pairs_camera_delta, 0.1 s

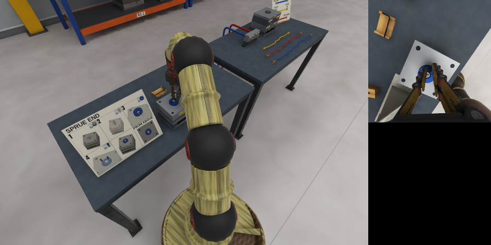R -48 -152 1060, 0 61 79, 95 24 -19, 16. Camera 909, 0 -62 -79

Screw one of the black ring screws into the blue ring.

position x=+0 y=+0 z=+0 rotation rx=+0.0 ry=-4.0 rz=-5.1 grip=-16
